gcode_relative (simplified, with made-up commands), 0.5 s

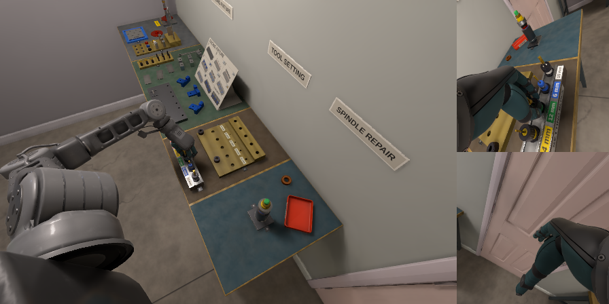R 344 -400 484, 0 0 -100, 100 0 0, 96, tips 15 -12 123, 21 106 124, 4 106 125, -13 107 122. L 246 560 67, 0 0 -100, -63 78 0, 18, tips 16 -29 124, 25 -61 125, 6 -62 125, -10 -43 56. Base. Head 63 56. Camera 192 64 781, 25 50 -83, 89 -45 0

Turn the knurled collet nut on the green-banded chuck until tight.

T2 G91 G1 X0.7 Y0.3 Z0.4 A-0.3 B-0.2 C-20.4 S24.8
T2 M100 (thumb) -0.4 22.8 5.4
T2 M100 (index) 1.8 -13.0 3.1
T2 M100 (middle) -0.6 -12.6 3.6
T2 M100 (ring) 0.0 1.1 0.1
